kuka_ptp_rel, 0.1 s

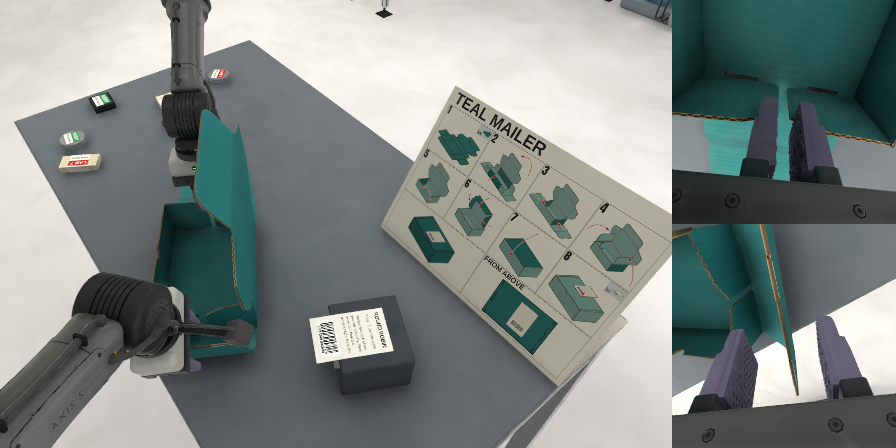R joints 59 61 -96 126 58 -54 69, 364 -210 144, 11 32 -94, 4 -95 -31, 47. L joints 69 39 -116 116 55 -55 2, 357 134 78, 1 -16 -99, -100 -4 0, 13. Torso joints 571. Base. Camera 535 -574 751, 6 68 -73, 100 -9 0

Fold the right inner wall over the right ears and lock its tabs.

R: PTP_REL {A1 -0.51, A2 2.25, A3 -0.13, A4 -3.88, A5 11.68, A6 4.17, A7 -12.41}
L: GRIP(14.6)
